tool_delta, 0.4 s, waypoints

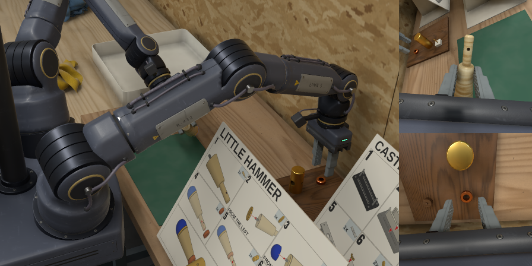R 312 855 1120, -1 100 -4, -43 3 90, 40. L -17 802 1203, 52 57 -64, -83 51 -22, 26. Base. Camera 917, 1 56 83, 100 -2 0

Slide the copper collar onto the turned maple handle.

R496500516496497482500 L500500500501500425474 B500500500
